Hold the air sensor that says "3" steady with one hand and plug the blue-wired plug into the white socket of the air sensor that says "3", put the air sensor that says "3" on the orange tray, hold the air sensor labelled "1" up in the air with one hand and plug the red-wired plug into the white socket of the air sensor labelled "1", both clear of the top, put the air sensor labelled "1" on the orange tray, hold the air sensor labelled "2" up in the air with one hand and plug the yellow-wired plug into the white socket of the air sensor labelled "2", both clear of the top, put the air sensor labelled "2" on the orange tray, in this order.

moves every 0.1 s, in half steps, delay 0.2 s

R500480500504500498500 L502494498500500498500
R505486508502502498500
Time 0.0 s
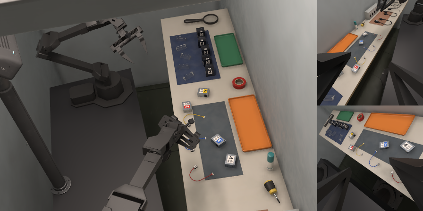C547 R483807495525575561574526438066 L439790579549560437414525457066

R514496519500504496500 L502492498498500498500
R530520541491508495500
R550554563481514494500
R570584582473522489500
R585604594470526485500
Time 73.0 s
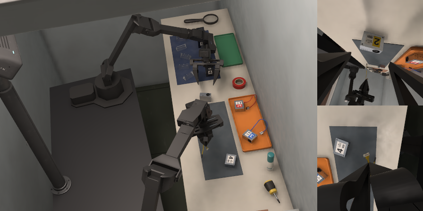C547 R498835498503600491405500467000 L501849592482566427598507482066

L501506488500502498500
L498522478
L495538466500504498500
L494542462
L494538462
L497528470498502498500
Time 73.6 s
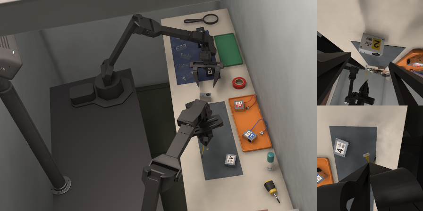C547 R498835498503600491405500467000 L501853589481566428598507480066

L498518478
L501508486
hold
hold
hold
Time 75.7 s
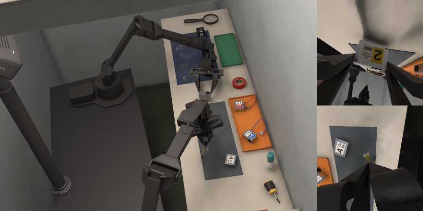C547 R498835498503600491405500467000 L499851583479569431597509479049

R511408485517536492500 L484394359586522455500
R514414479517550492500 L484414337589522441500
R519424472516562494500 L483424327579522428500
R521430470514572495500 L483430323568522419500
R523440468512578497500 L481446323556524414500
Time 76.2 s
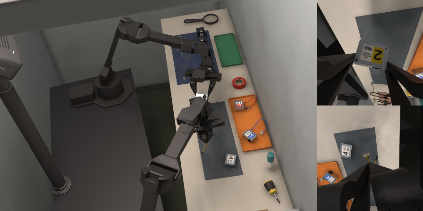C547 R499828496505600495400504491000 L496839560490597480596504471049

R523446466510582497500 L479458323546524411500
R523452466510584497500 L478456319531526407500
R523452466508584497500 L476452313519528406500
R521452466508584497500 L473454310505532409500
R519454464508582497500 L471452306495536412500
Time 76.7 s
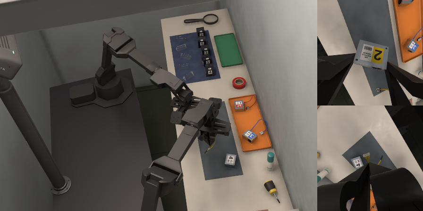C547 R504826490502600494411505545000 L492834527544589510582464455049

R510454463508580495500 L469448304484540415500
R502456464508576495500 L467444304476544420500
R491458465509564493500 L468446312471544428500
R481462468509552493500 L469450326470544439500
R471464471509536493500 L472456352471540451500
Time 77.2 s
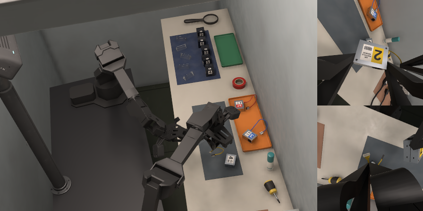C547 R506826484499600493447506585000 L487828492584553489540426446049

R465464475508522495500 L476462378474536462500
R466464481 L483466411479526472500
R471464489510504495500 L490468439486518481500
L496470462491512487500
hold
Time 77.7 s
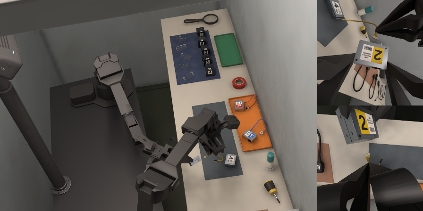C547 R501827479499600492462506592000 L483825471589530466511413452049

hold
hold
hold
hold
hold
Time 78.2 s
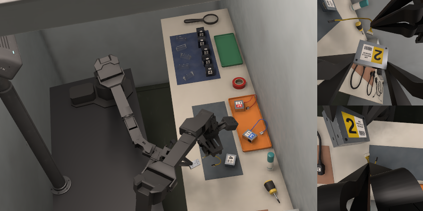C547 R500827479499600493462506592000 L482825468588527462507412453049

hold
hold
hold
hold
R494462501 L502476496498498498500
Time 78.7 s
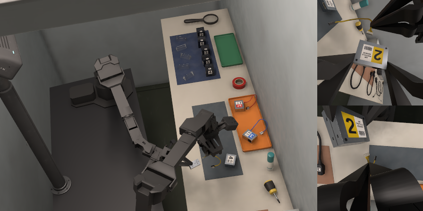C547 R500827479499600493462506592000 L482825468588527462507412453049

R494462499 L502478498502494500500
R490464497 L504480498508492501500
R485466495 L502480498510490503500
R483468496 L502480496508492503500
R483468496 L502480496504494504500
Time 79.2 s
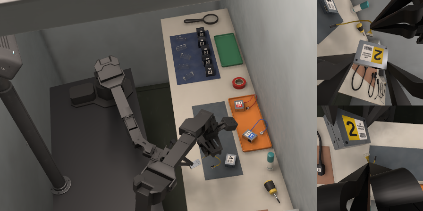C547 R499827478499600493462506592000 L483825468589530466509415449049

L500478496502496502500
R490466499 L500476496498498500500
L500466496
L502458498494500497500
L502456498
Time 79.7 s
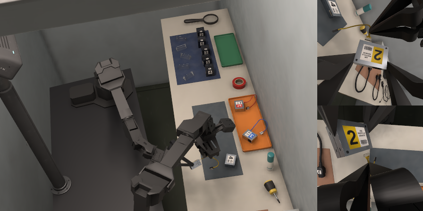C547 R497828478499600493462506592000 L483825468589534470513417445049

hold
hold
hold
hold
R498472500506500497500
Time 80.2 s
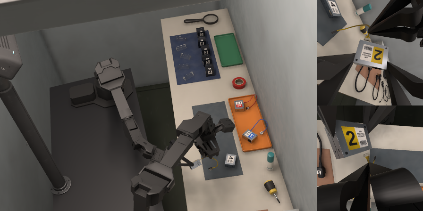C547 R497828478499600493462506592000 L483825468589534470513417445049

R498478500
R498480500504500498500
hold
hold
hold
R500480498
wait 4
R500478498
hold
hold
hold
R493482495500498500500
R487484493498498500500
R485484493498496500500
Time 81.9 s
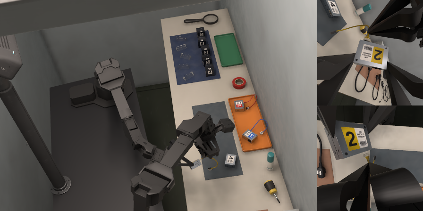C547 R497828478499600493462506592000 L483825468589534470513417445049

R487486495
R491484495500498500500
hold
R496482496
hold
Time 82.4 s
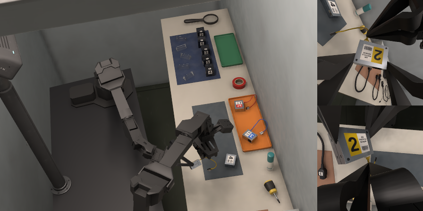C547 R495828477497599490461508592000 L483825468589534470513417445049

hold
hold
hold
hold
hold
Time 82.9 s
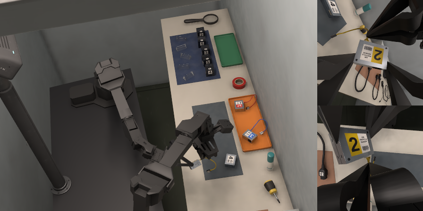C547 R495828477497599490461508592000 L483825468589534470513417445049

hold
R494482497502498500500
R489484495502498502500 L508458503491498495500
R479488494501496506500 L528452519493494495500
R467494495499496508500 L552444539493488493500
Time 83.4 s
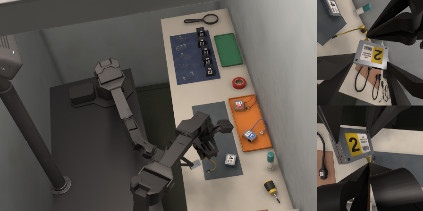C547 R495828476497599490461508592000 L483825468589534470513417445049

R457496494495494511500 L576438561497482490500
R449498495493494513500 L598434579497478488500
R447498497 L602432582497476488500
R448498499495494513500 L605432584
hold
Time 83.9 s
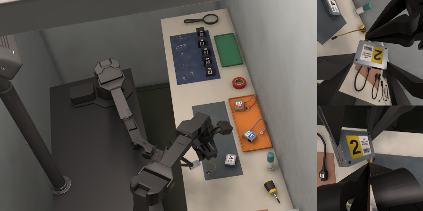C547 R494829475495599488461509591000 L482825468589534470513417446049

hold
hold
L611432588
hold
hold
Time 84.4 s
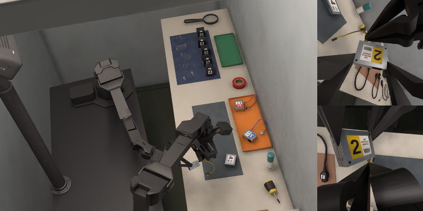C547 R493829475494599487461509591000 L482825468589534470513417446049

hold
hold
hold
R456494504
hold
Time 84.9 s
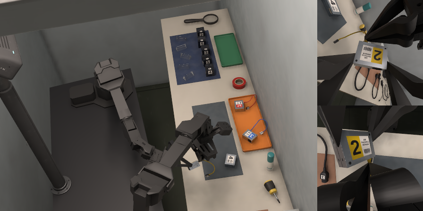C547 R493829475494599487461509591000 L482825468589533470513417446049

L609432586
R466490505501494506500 L596436573497478490500
R476486506502496504500 L576442559495484490500
R489482509506498499500 L559448545495488492500
R499478510508498495500 L539452530495492494500
R511472511509500493500 L520456516494496497500
R519468510511502491500 L500458502494502497500
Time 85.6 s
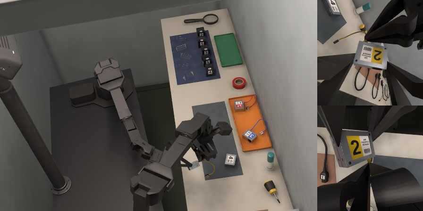C547 R493829475494599488461509591000 L482825468589533470512417446049

R519466510509502491500 L494460497
hold
R513472505
L494456497492502499500
hold
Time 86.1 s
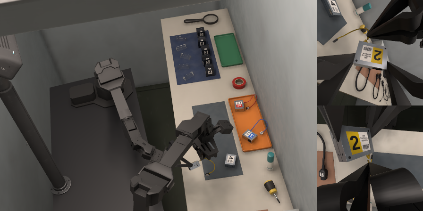C547 R495828476497599490461508592000 L482826468589533470512417445049

hold
hold
hold
hold
hold
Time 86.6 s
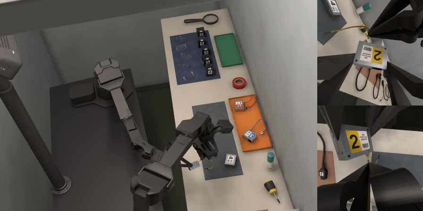C547 R495828476497599490461508592000 L482826468589534470512418445049

hold
hold
hold
hold
R506478501506500495522 L498456500492500497500
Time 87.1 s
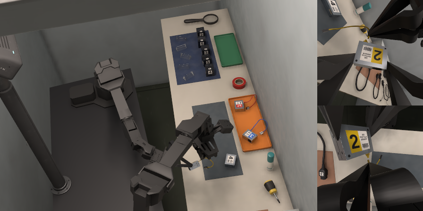C547 R495828476497599490461508592000 L482826468589534470512418445049

R502478502506500497500 L502456502
hold
L502456502493500495500
hold
hold
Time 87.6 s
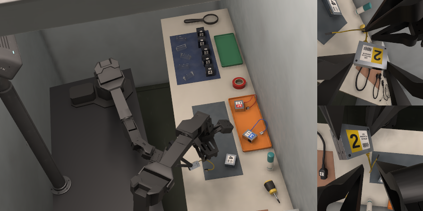C547 R495828476497599490461508592022 L482826468589534470512417445049

hold
hold
hold
hold
hold
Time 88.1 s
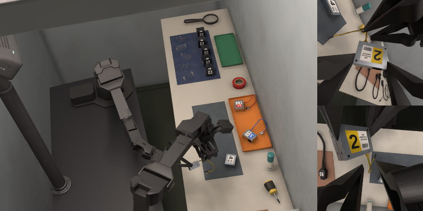C547 R495828476497599490461508592022 L482826468589533469512417445049

R506476501504500498500
R512466501502500500500 L502456502
R516440494504500498500
R521420484508500495500 L505456506
R523418464506500495500 L514448521500498496500
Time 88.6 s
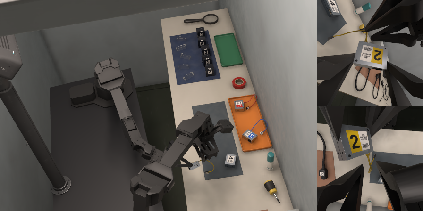C547 R495826476497599490461508592022 L482826468589533469512417445049

R526416441506498495500 L528440541508496497500
R529418425 L554436577522496500500
R528428417 L575430609537494504500
R523444409 L596434637547494508500
R517454410 L607442654552494513500
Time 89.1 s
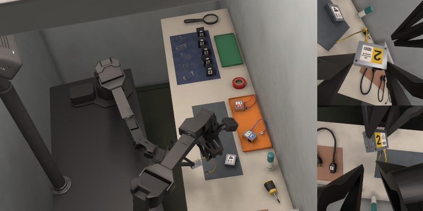C547 R500818468496599489459509591022 L486827474589538474513425435049

R514458418508502495500 L612448664552496515500
R513462428 L615450668548498517500
R510464441 L615446668544502518500
R507466451 L615444666540504518500
R504468463 L615460666536506521500
